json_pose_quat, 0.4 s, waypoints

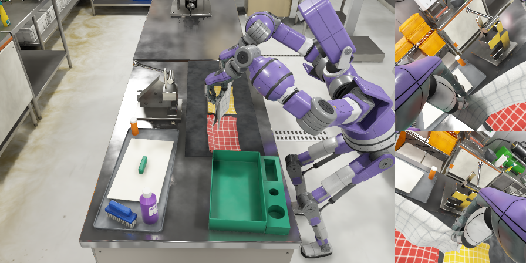R 553 2 257, 0 0 -100, 95 -32 0, 0, tips 16 33 124, 22 48 125, 4 48 126, -12 47 121. L 610 167 257, 0 0 -100, -95 32 0, 0, tips 15 -37 125, 21 -51 125, 4 -49 126, -13 -47 121. Base. Camera 704 1219 958, -2 -77 -63, -100 2 0
{"right": {"position": [0.553, 0.002, 0.257], "rotation": [0.001, -0.813, -0.582, -0.001], "gripper": 0.000, "thumb": [0.016, 0.033, 0.124], "index": [0.022, 0.048, 0.125], "middle": [0.004, 0.048, 0.126], "ring": [-0.012, 0.047, 0.121]}, "left": {"position": [0.610, 0.167, 0.257], "rotation": [0.000, -0.582, 0.813, 0.000], "gripper": 0.000, "thumb": [0.015, -0.037, 0.125], "index": [0.021, -0.051, 0.125], "middle": [0.004, -0.049, 0.126], "ring": [-0.013, -0.047, 0.121]}, "base": [0.000, 0.000, 0.000]}

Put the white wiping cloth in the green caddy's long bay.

{"right": {"position": [0.553, 0.003, 0.257], "thumb": [0.016, 0.042, 0.122], "index": [0.021, 0.042, 0.123], "middle": [0.004, 0.044, 0.124], "ring": [-0.012, 0.048, 0.122]}, "left": {"position": [0.611, 0.168, 0.257], "thumb": [0.016, -0.047, 0.121], "index": [0.020, -0.046, 0.123], "middle": [0.004, -0.046, 0.123]}, "base": [-0.034, 0.065, 0.082]}
